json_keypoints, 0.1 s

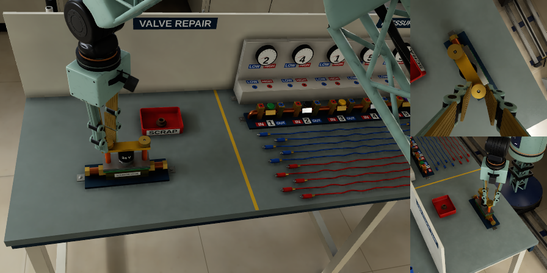R 702 584 152, 0 0 -100, -78 62 0, 31. Camera 5 567 876, 66 -23 -71, -21 -97 12
{"arm": {"points": [702.0, 583.8, 271.9, 721.6, 568.1, 151.8, 681.8, 599.5, 151.9]}}

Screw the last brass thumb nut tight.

{"arm": {"points": [702.2, 584.0, 272.1, 733.4, 573.7, 152.0, 670.5, 594.1, 152.2]}}
